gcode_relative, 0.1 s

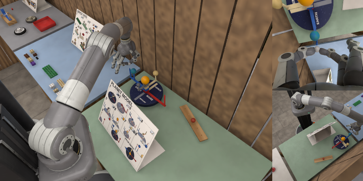R 483 598 943, -2 -1 -100, -99 -13 2, 10, tips 0 -19 158, 30 100 174, 0 14 160, -30 100 173. Base. Camera 267 -456 1881, 15 65 -75, 94 -32 -9

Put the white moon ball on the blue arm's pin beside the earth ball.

G91 G1 X-0.6 Y1.1 Z-4.8 A0.0 B0.0 C0.0 S0.0
